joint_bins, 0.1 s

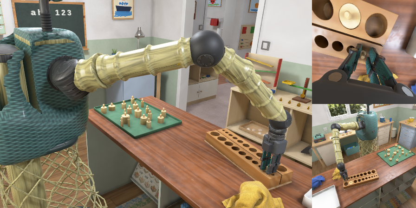R joints 125 52 4 74 -43 -50 -1, 705 -741 80, -1 0 -100, -21 -98 0, 23. Torso joints 695. Base. Camera -284 -1191 727, 57 74 -36, 80 -60 3

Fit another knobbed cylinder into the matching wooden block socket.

130 128 127 129 128 127 128 53 128 128 128 128
